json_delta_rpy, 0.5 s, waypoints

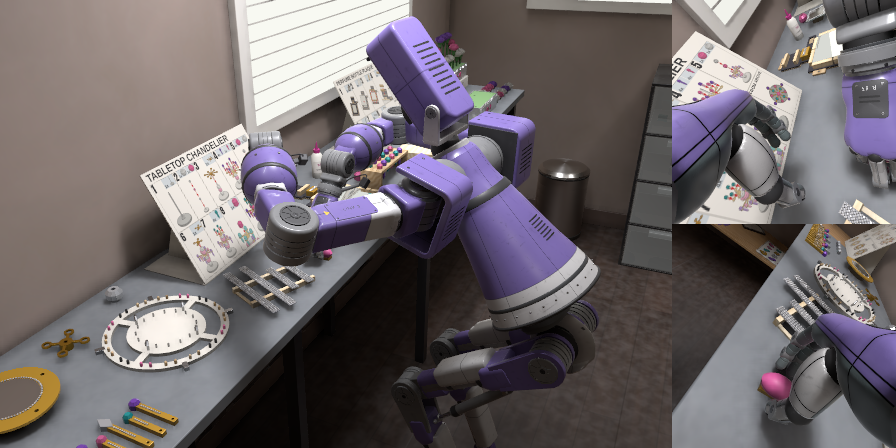R 385 150 27, 0 -1 -100, -8 100 -1, 38, tips 15 21 124, 24 74 125, 7 73 125, -10 40 66. L 471 227 153, 0 0 -100, -71 71 0, 54, tips 14 -12 125, 23 -81 126, 7 -81 125, -10 -40 66. Base. Camera -527 1295 827, 54 -71 -45, -80 -59 -3

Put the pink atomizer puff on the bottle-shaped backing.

{"right": {"position": {"x": 0.0, "y": 0.7, "z": -5.3}, "rotation": {"roll": 0.1, "pitch": -0.1, "yaw": 0.0}, "grip": 0.34, "thumb": {"thumb_x": 0.0, "thumb_y": 3.0, "thumb_z": 0.0}, "index": {"index_x": 0.0, "index_y": -4.0, "index_z": 0.0}, "middle": {"middle_x": 0.0, "middle_y": -3.5, "middle_z": 0.0}, "ring": {"ring_x": 0.0, "ring_y": 0.0, "ring_z": -0.6}}, "left": {"position": {"x": 0.0, "y": 0.1, "z": -0.4}, "thumb": {"thumb_x": 0.1, "thumb_y": -0.1, "thumb_z": 0.0}, "index": {"index_x": 0.0, "index_y": -0.4, "index_z": -0.1}, "middle": {"middle_x": 0.0, "middle_y": -0.1, "middle_z": 0.0}, "ring": {"ring_x": 0.0, "ring_y": 0.0, "ring_z": 0.1}}}
